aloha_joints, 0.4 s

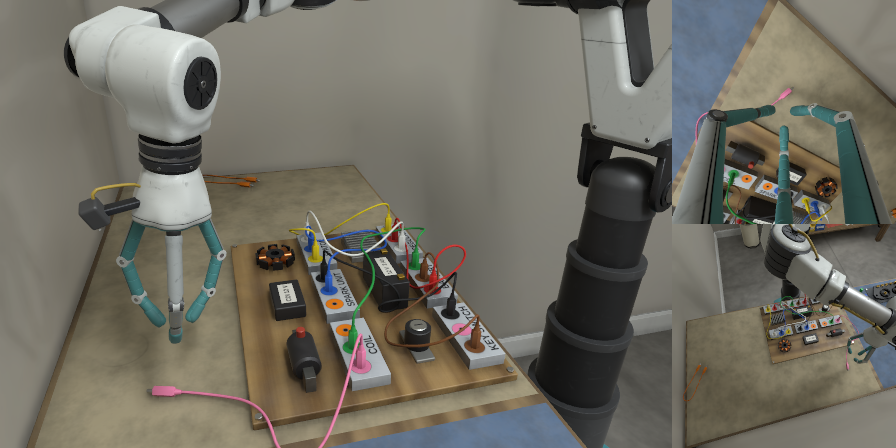R joints 92 22 -109 57 -87 74 -40, 689 -132 103, 9 -10 -99, -25 -97 8, 29, tips 0 -22 200, 16 9 199, -19 11 199. Torso joints 460. Base. Camera 785 384 474, -48 -76 -44, -85 53 0
[1.603, 0.381, -1.911, 0.994, -1.510, 1.291, -0.706, 0.16, 0.000, -0.022, 0.200, 0.016, 0.009, 0.199, -0.019, 0.011, 0.199, 0.460, 0.000, 0.000, 0.000]

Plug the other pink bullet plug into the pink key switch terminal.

[1.502, 0.354, -1.906, 0.877, -1.532, 1.188, -0.945, 0.16, 0.000, -0.022, 0.200, 0.015, 0.009, 0.199, -0.020, 0.011, 0.199, 0.460, 0.000, 0.000, 0.000]
